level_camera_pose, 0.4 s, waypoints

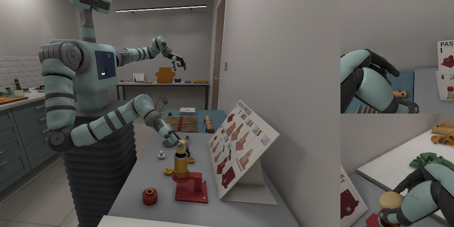R 30 286 527, 68 72 10, 15 0 -99, 17, tips 13 18 105, 12 59 105, 5 37 58. L 58 59 1030, 19 87 -46, -92 0 -39, 34, tips 13 -7 105, 13 -71 105, 5 -36 62. Base. Camera 499, -1 32 95, 100 2 0
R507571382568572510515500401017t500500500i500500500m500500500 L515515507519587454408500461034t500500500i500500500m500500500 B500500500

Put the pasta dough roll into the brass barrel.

R507573381568572510515500401003t500503500i500497499 L515515508519587454408500462035m500500499
